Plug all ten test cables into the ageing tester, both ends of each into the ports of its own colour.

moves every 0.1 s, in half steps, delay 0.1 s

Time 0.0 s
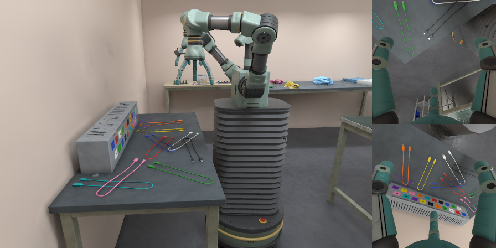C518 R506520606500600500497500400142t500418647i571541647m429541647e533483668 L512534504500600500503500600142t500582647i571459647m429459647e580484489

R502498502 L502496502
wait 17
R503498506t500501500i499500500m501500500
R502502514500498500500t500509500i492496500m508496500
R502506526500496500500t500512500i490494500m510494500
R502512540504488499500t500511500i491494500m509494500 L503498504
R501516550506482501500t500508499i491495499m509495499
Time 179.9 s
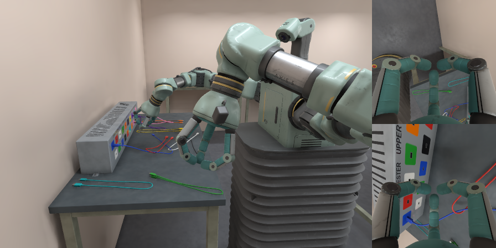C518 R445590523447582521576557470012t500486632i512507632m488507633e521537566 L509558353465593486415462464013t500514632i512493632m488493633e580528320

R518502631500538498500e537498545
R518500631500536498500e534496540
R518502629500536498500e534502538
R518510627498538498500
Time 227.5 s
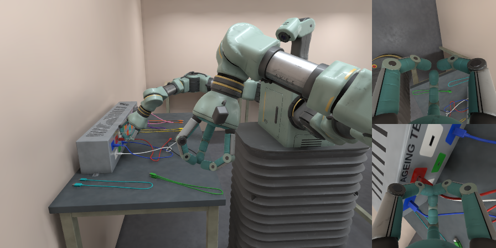C518 R431599497441581502581559494000t500493632i506501633m493502632e512541549 L509558353465593486415462464013t500514632i512493632m488493633e580528320

R494500499
R492496501
R492494503
R490492503
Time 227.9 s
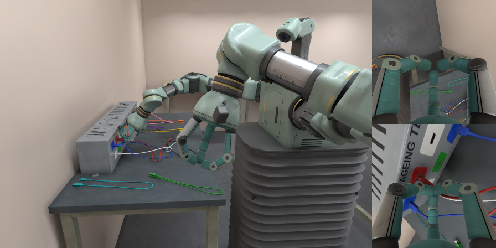C518 R431600497441581502581559494000t500493632i506501633m493502632e511542548 L509558353465593486415462464013t500514632i512493632m488493633e580528320

R488492504
R484492504t500517485i474488474m523489477
R480494503t500514488i477489479m520490482
R476494501t500512490i479490482m518491485
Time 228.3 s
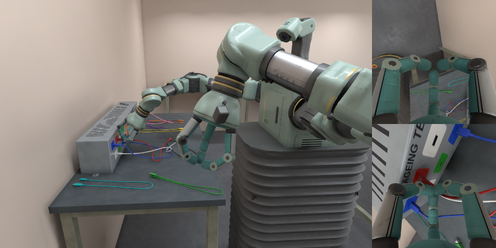C518 R430599497442581502581558494000t500493632i507501633m493502632e511542548 L509558353465593486415462464013t500514632i512493632m488493633e580528320

R474496502t500509492i482492486m515493489
R472494502t500507495i485493490m512495492
R468496502t500504497i488495493m508496495
Rt500501498i491495495m506496497
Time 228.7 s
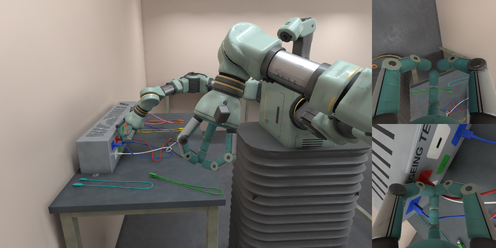C518 R428598497442581502581558494000t500494632i507504633m493504632e510542546 L510558353465593486415462464013t500514632i512493632m488493633e580528320

R473504506t500501498
R482506504m506493497
R493506505
R499506504
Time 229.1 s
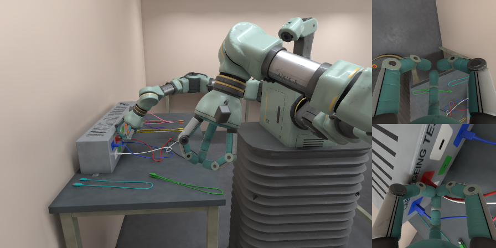C518 R428598497442581503581558494001t500495631i507508634m494508632e510542545 L510558353465593486415462464013t500514632i512493632m488493633e580528320

R505504503
R505502503
hold
hold
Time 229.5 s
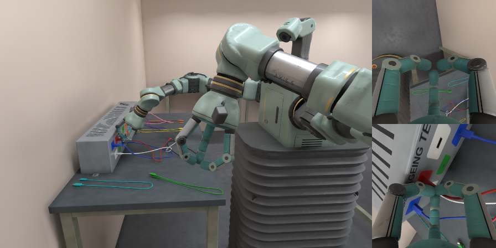C518 R428599497442581502581559494000t500494631i507505634m493505633e510542547 L509558353465593486415462464013t500514632i512493632m488493633e580528320

hold
hold
R502500502
R505500503t500499499i495497495m502498497
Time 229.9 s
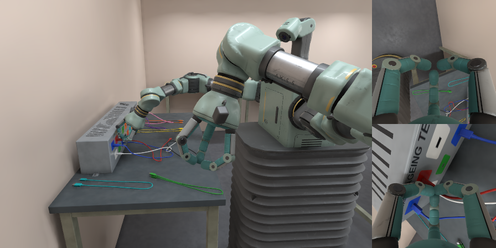C518 R429599497441581502581559495000t500493632i507504635m493505633e511542547 L509558353465593486415462464013t500514632i512493632m488493633e580528320

R508502503t500494500i502502497m497501499
R513500504t500491501i507505499m493504500
R517498504t500492501i508506499m492505500
R517494504i508506501m494504501
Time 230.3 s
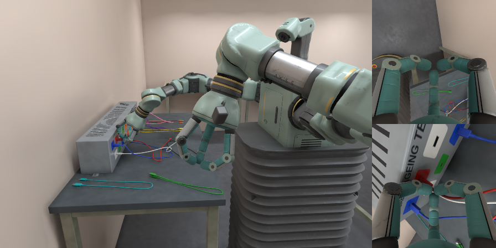C518 R430599497441581502581559494009t500486632i510505632m489506632e511542548 L509558353465593486415462464013t500514632i512493632m488493633e580528320

R517486504i504503500
R519480503i501501500
R527468506
R538460513
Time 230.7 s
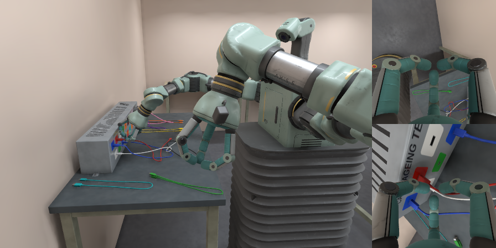C518 R432597498441581502581559494018t500483632i515509633m485509633e512541550 L509558353465593486415462464013t500514632i512493632m488493633e580528320

R549458532500506500500i500499500
R557466551500516500500t500502500i498498500m502499500
R555480561500528498500t500505497i494496496m506496496
R549490562500538498500t500502500i498499500m502499500
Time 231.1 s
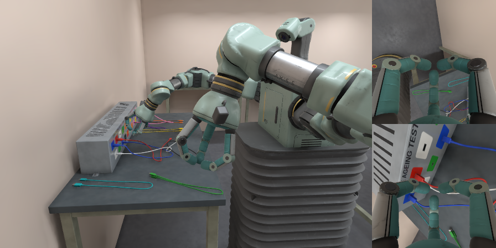C518 R440591503441581505580559490017t500484632i514508632m486508633e515536556 L509558353465593486415462464013t500514632i512493632m488493633e580528320

R542496559500546498500t500505497i493496495m507496495e509478509
R540500559500548498500t500498501i501501501m499501501
R540502559500548498500t500499502i501501502m498501502
R541502561500548498500t500498502i503502503m497502503
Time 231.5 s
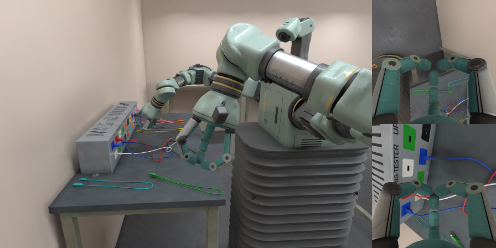C518 R448591513445581520575558470008t500487631i510506630m490506630e518532560 L509558353465593486415462464013t500514632i512493632m488493633e580528320

R540504559500546498500
R539504561500546498500
R539504561500546498500
R539504561500548498500
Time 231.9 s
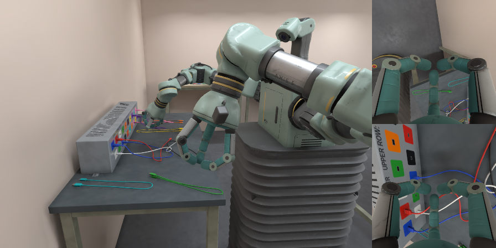C518 R455592525455582535563557448012t500486632i512507632m488507633e520530563 L509558353465593486415462464013t500514632i512493632m488493633e580528320

R539504561500548498500
R539502559500548498500
R539502561500548498500
R539504561500548498500
